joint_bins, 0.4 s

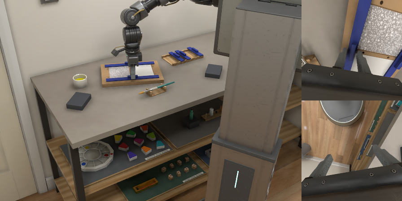R joints 101 -20 -125 113 -50 -4 -142, 314 41 945, 0 0 -100, 0 100 0, 110. L joints 74 37 129 99 62 -17 81, 180 635 841, 0 1 -100, 80 60 1, 28. Torso joints 847. Base. Camera -1079 -151 1661, 73 40 -55, 48 -88 0

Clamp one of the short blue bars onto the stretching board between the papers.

128 128 128 129 128 128 128 255 139 126 116 138 135 133 119 64 128 128 128 128
